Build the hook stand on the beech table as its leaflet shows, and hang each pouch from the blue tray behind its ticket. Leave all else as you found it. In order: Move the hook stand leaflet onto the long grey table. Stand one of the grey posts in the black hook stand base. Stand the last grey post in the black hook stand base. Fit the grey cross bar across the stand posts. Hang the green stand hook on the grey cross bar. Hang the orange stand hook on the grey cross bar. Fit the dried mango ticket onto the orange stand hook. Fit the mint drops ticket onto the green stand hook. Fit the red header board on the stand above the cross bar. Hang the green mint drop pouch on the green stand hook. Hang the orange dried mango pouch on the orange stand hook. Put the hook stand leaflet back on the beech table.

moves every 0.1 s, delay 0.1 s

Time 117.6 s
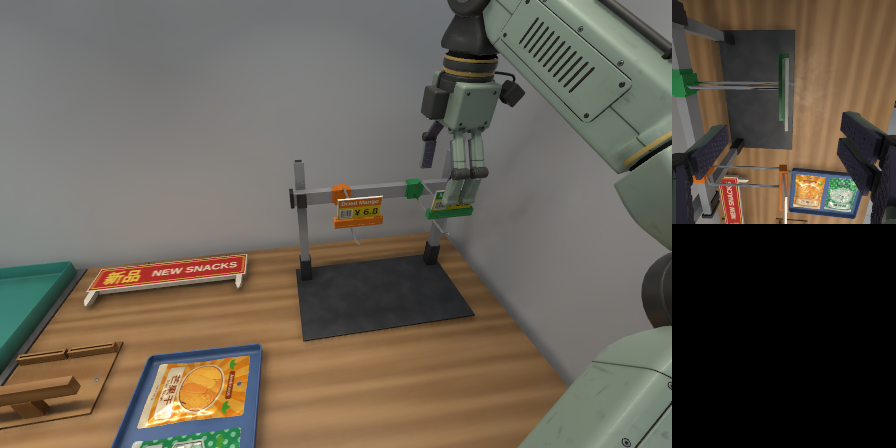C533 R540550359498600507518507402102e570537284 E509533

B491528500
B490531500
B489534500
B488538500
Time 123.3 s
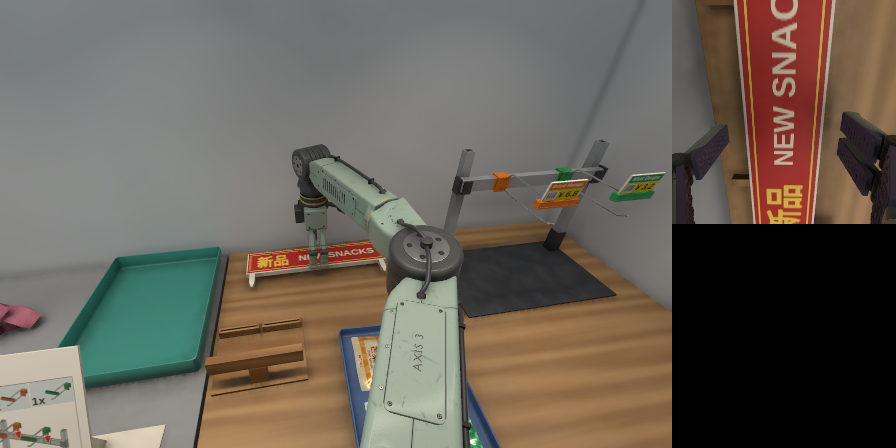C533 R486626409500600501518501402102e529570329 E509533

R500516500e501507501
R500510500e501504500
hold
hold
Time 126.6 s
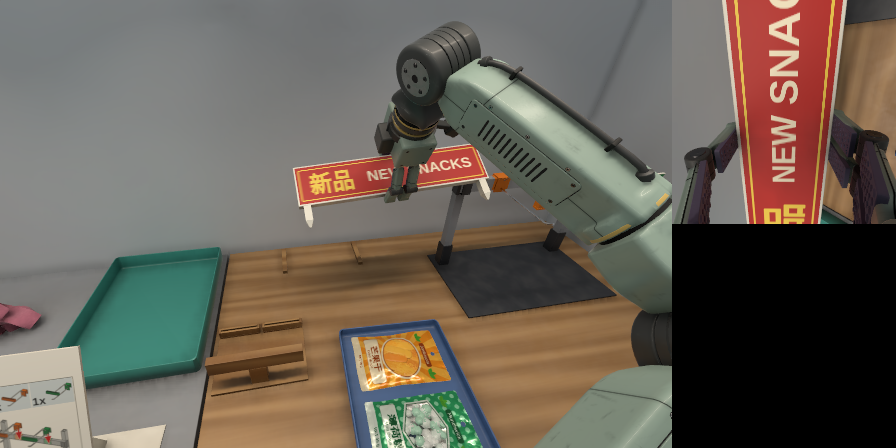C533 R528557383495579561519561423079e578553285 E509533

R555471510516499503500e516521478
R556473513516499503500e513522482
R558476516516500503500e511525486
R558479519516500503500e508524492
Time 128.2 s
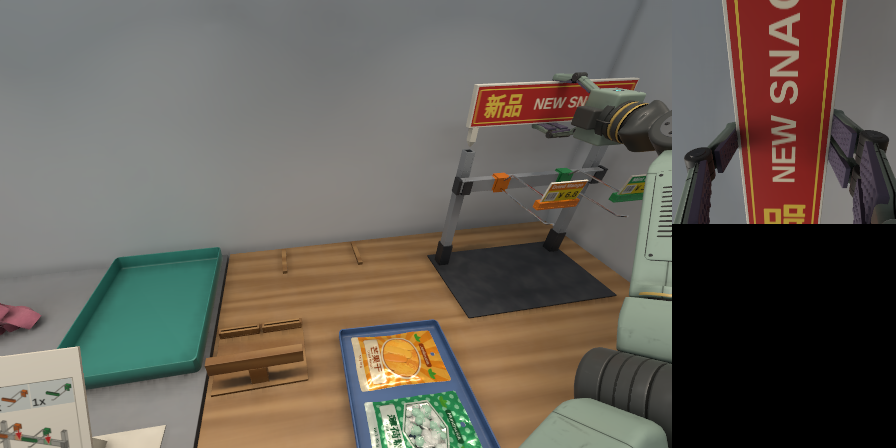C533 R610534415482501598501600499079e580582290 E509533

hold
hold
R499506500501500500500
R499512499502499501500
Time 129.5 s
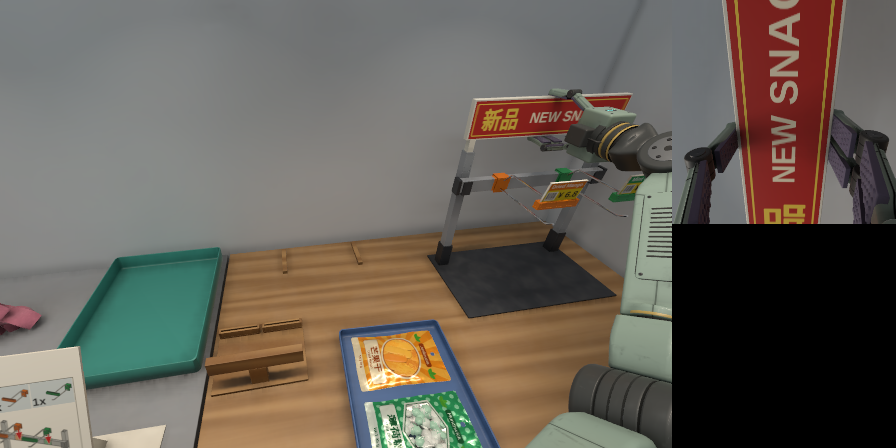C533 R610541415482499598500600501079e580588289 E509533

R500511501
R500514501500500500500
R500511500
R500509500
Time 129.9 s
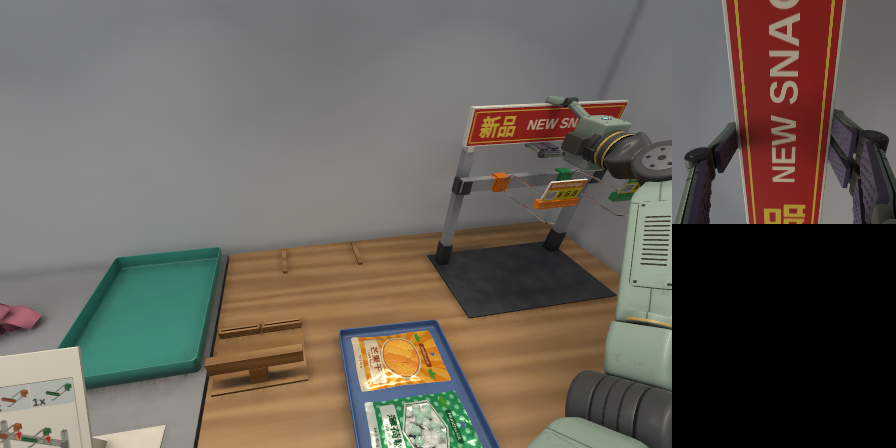C533 R610545415482499598500600501079e580591289 E509533

R501507500
R500504500
R500503500499500500500
hold
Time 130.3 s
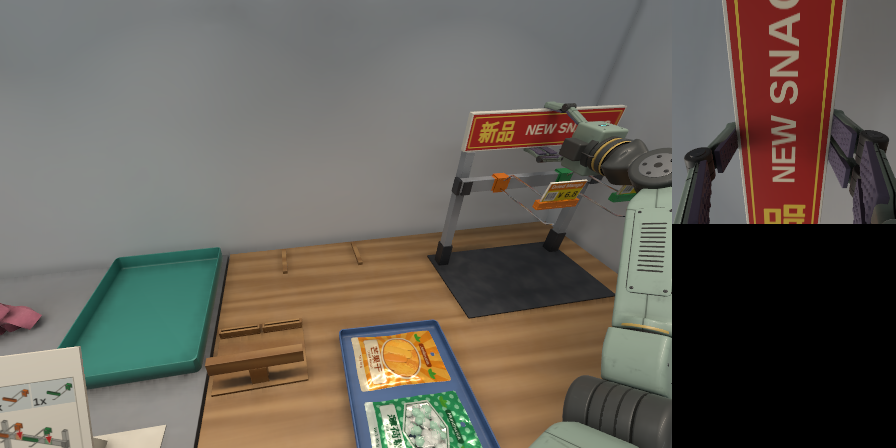C533 R611547415482498598500600502079e580593289 E509533

hold
R500500500500500500500
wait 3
R500500501500500500517
hold
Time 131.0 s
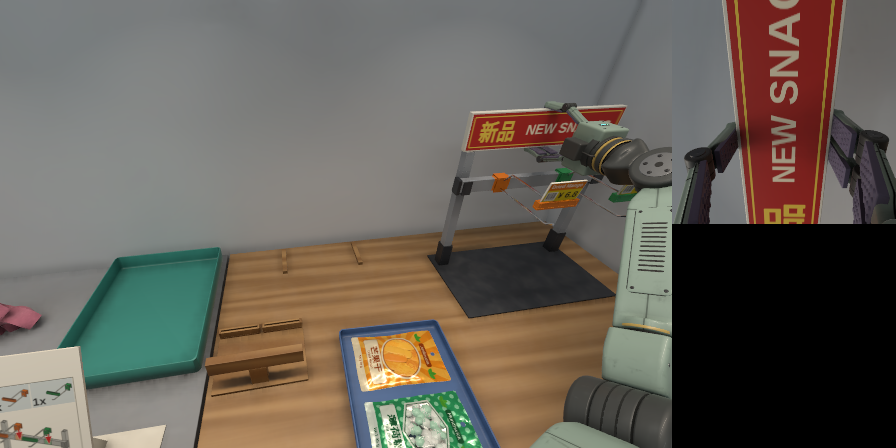C533 R611547415482499598500600501079e580593289 E509533

R500500500
hold
hold
hold
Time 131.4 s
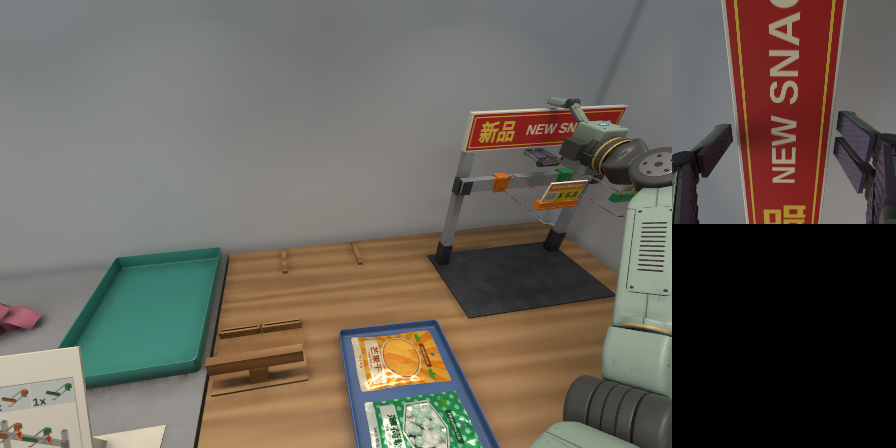C533 R611547415482499598500600501096e580593289 E509533

R502502489499500500472
R504501479
R503495475498500498500
R496487479496499497500
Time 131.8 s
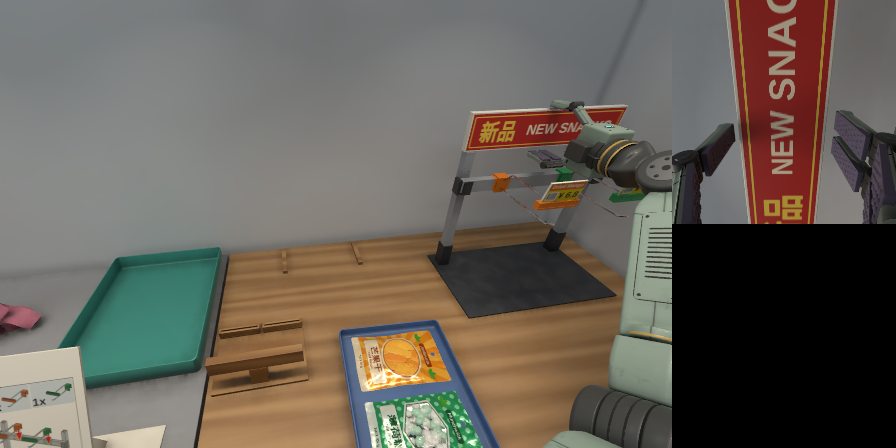C533 R612547410483500598500600500085e582596284 E509533

R486478481489500497500
R478475481482501499500e511459485
R470476477477504505500
R467486474476507511500
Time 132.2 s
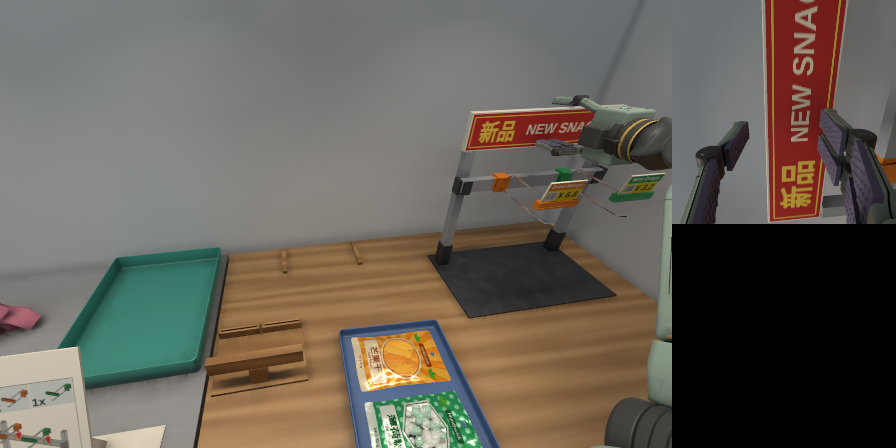C533 R605538401484518597502598482068e587582277 E509533

R464496471477509514500e506467479
R462503468478511516500e505472479
R462510465479512516500e504478479
R461516464480512515500e503482481
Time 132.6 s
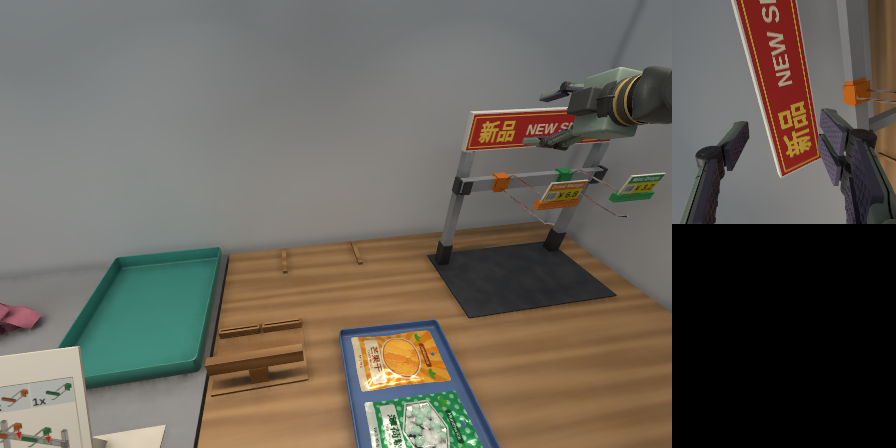C533 R592536391490542590482588456068e588573271 E509533

R462522463481513513500e503486480
R463525463482513513500e502489483
R463528462483513512500e502491483
R465531461483513512500e502494484
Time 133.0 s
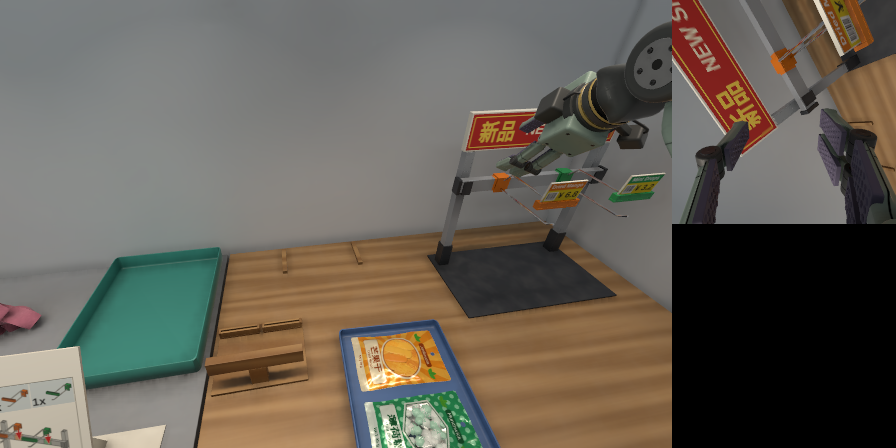C533 R575546373497565576453566441068e590566260 E509533

R467532461483513511500e502495484
R468534461484514510500e501495486
R469536461484514509500e501497487
R469538460484514509500e501498488
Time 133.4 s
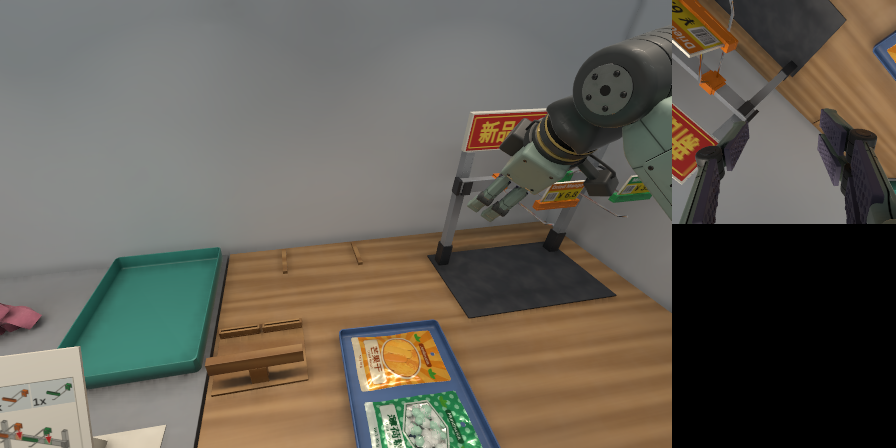C533 R561560357501580560432544441068e591564253 E509533

R472537461484514509500e501498489
R473539459484515509500e500498489
R473540459483515508500e499492486
R474540459483516507500e497482480
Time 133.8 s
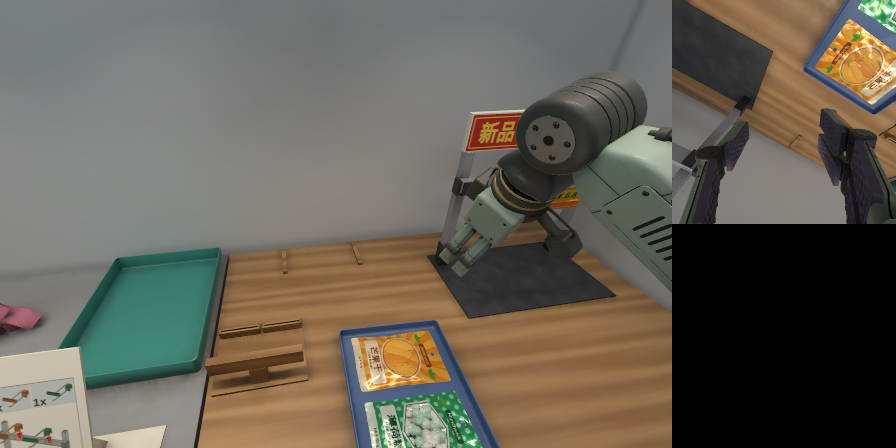C533 R551574342502590544418527449068e591564249 E509533

R477539461483516506500e497483483
R478540460483516506500e498491488
R479540460484516506500e499498492
R481540461485517505500e499500493
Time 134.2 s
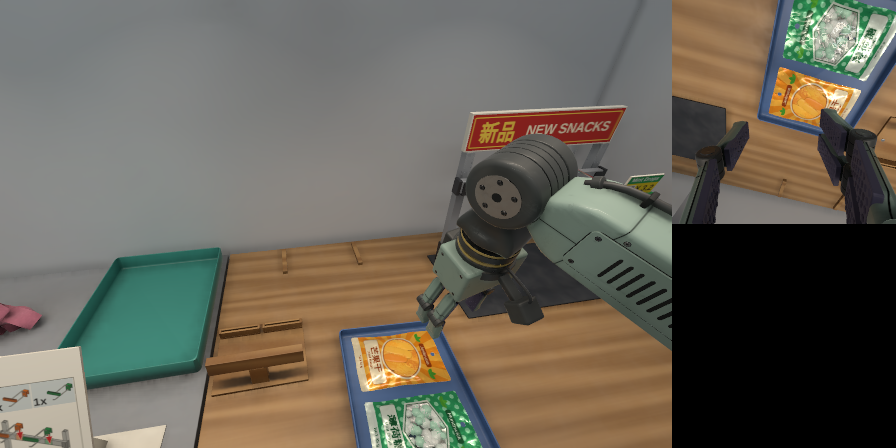C533 R542591325502598521407510466068e590558242 E509533

R483538464487515504500e500502492
R486536467490512503500
R490527477494507502500
R494520485497503502500
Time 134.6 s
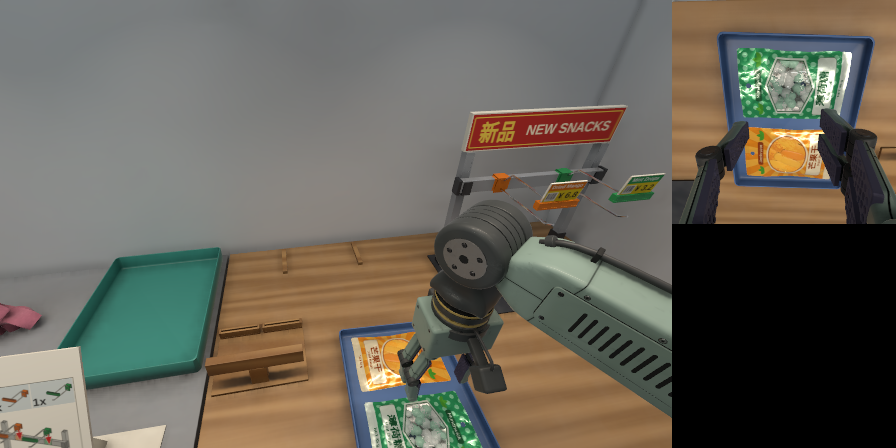C533 R535607310500600503401501486068e590559238 E509533

R497511493
hold
hold
hold
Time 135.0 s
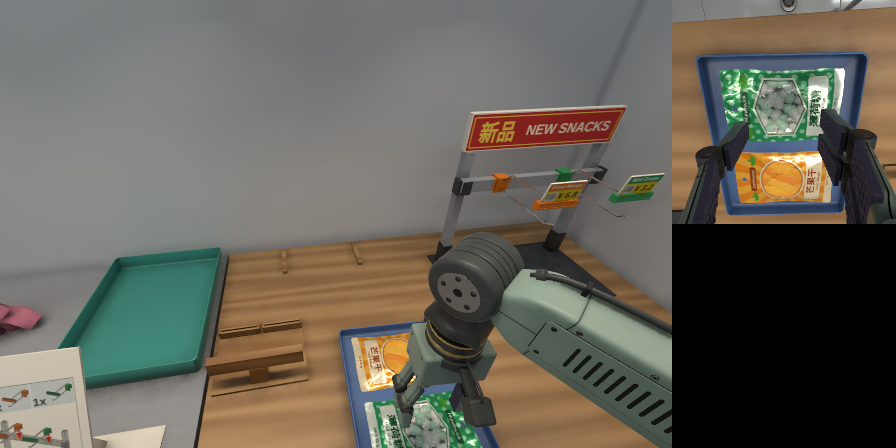C533 R533612306499600500401499489068e591562236 E509533

R500510500
R500521500499499500500
R500529500e502511502
R500530500499499500500e502511502
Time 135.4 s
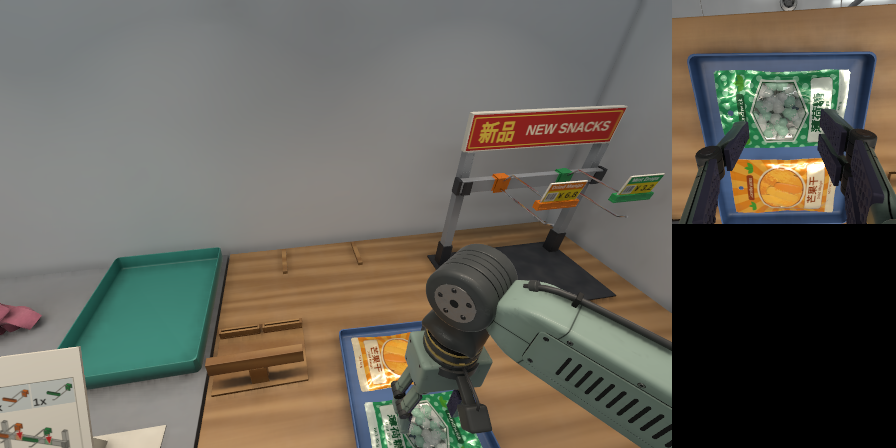C533 R533618306498600499401498488068e591564237 E509533

R500526499500499500500e502513500
R500520500e502510499
R500516500
R500514500
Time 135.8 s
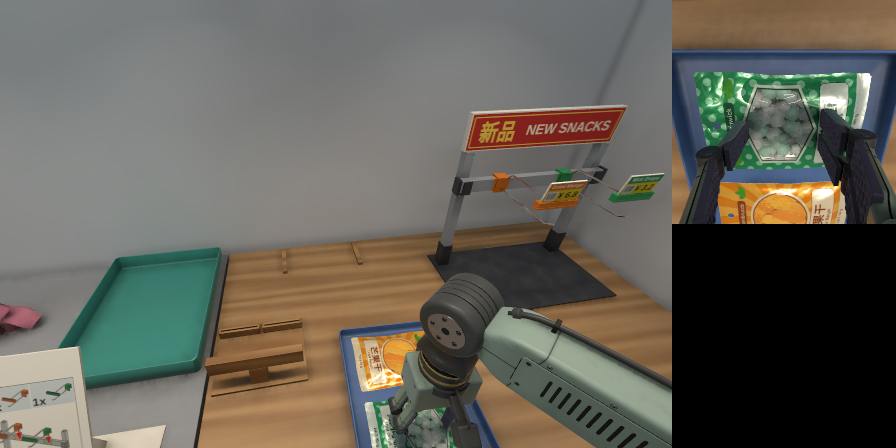C533 R533628306498600499401498487068e592569237 E509533

R500510500
hold
hold
hold
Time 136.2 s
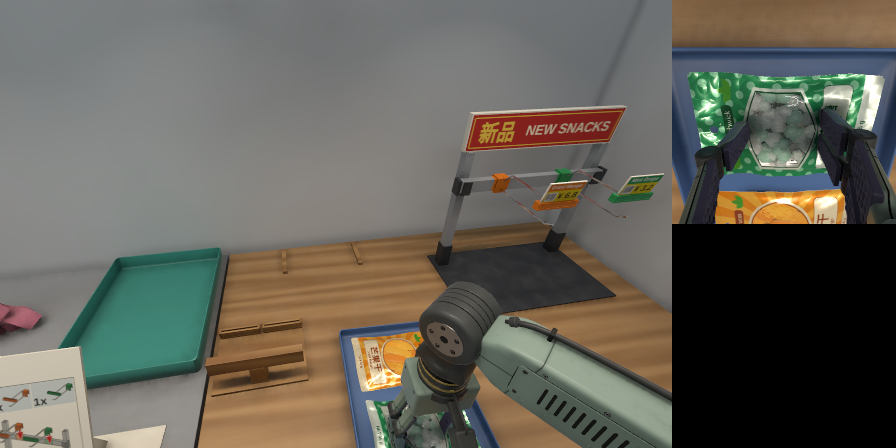C533 R533631306498600499401498487068e592571237 E509533

hold
R499503499500500500490
R500503499500500500490
R500503500500500500490
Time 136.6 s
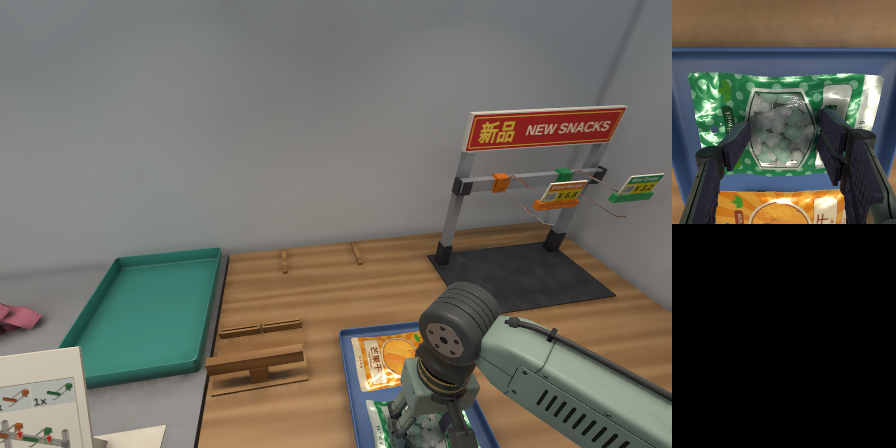C533 R533630306498600500401498487063e592571237 E509533

R500504500499500500490
R500504500499500500490
R500505500499500500490
R500505499500500500490
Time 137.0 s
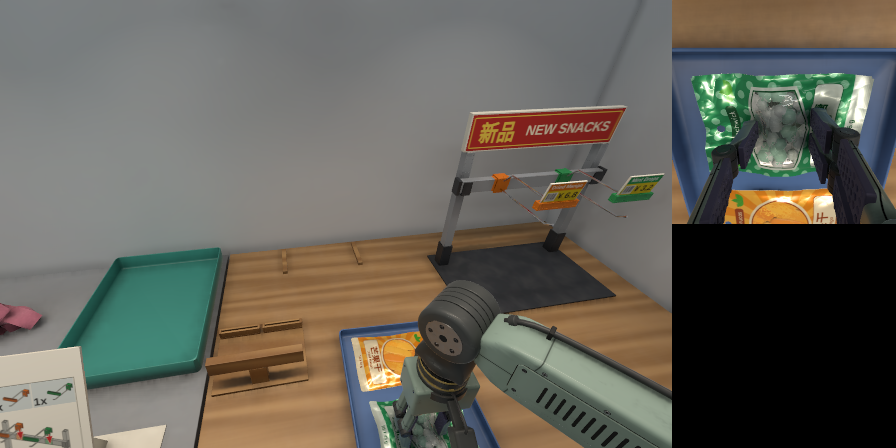C533 R533630306499600499401499487048e592570237 E509533

R500505499500500500490
R500505500500500500490
R501506500499500500490
R501506500499499500490
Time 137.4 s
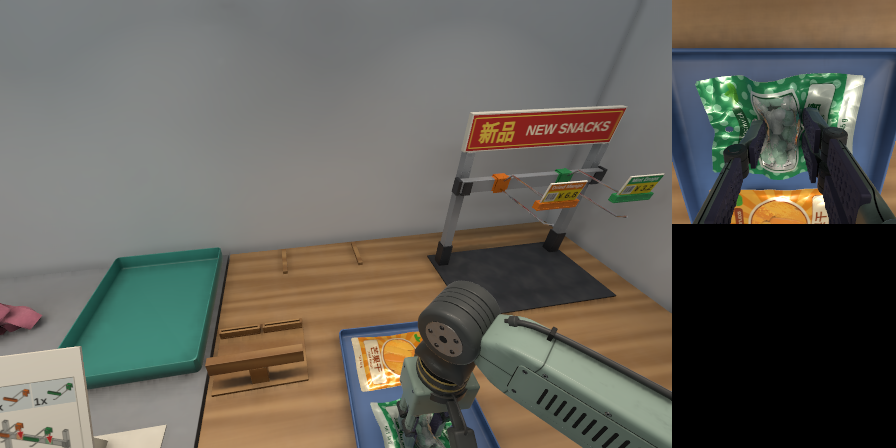C533 R533630306498600500401498487035e592570237 E509533

R501506500500499500490
R501505500500500500490
R501505500499501499490
R501505500499500499491
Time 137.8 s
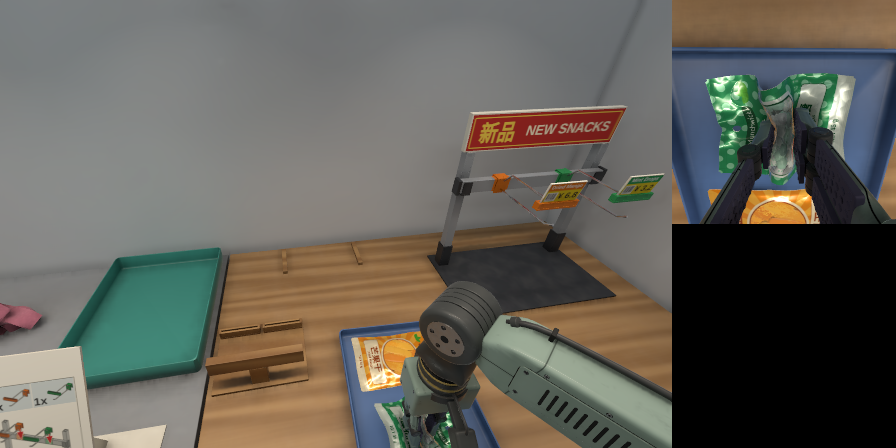C533 R533630306498600499401498487016e592571237 E509533

R502505500500500499492
R502505500500500499494
hold
hold
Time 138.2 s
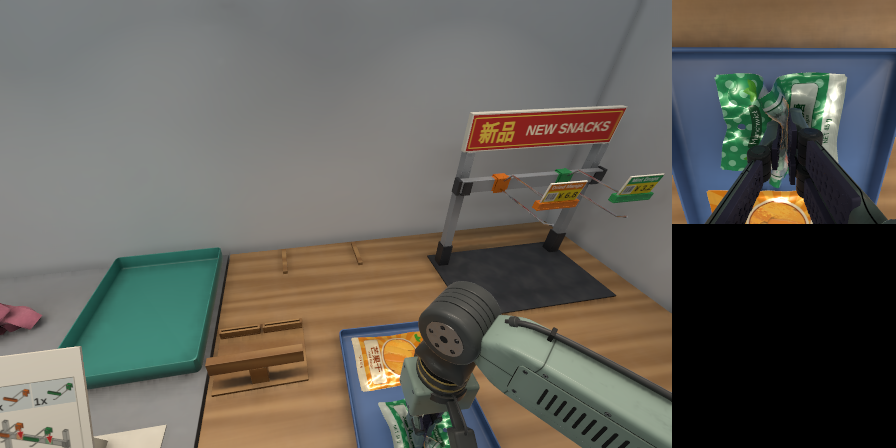C533 R533630306498600500401498487005e592571237 E509533

hold
hold
hold
hold
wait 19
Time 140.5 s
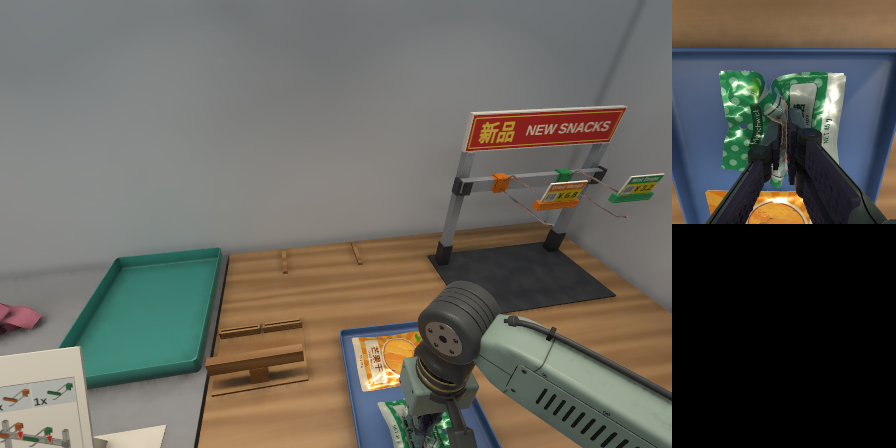C533 R533630306498600499401498487005e592571237 E509533

hold
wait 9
R502493500
R502482500
R501471500500500500500e497483498
